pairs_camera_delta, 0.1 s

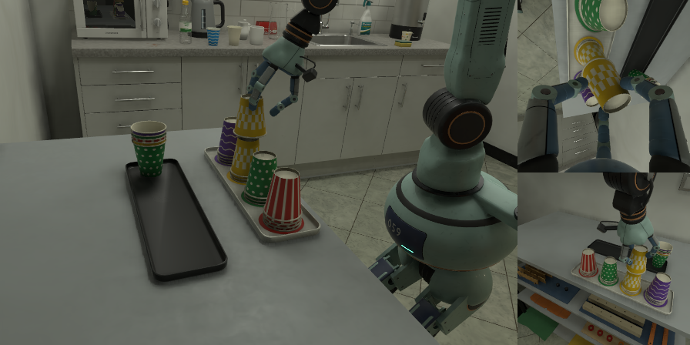R 4 -154 922, -47 80 37, -88 -39 -27, 54, tips 0 -35 147, 31 18 147, -31 18 147. Base. Camera 1306, 7 -89 -44

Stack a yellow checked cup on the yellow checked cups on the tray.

position x=+0 y=+6 z=+2 rotation rx=-0.1 ry=-0.1 rz=+0.3 grip=-15 thumb thumb_x=+0 thumb_y=+0 thumb_z=+0 index index_x=-4 index_y=-1 index_z=-1 middle middle_x=+5 middle_y=-1 middle_z=-1 | base forward=+0 left=+0 turn_left=+0.0
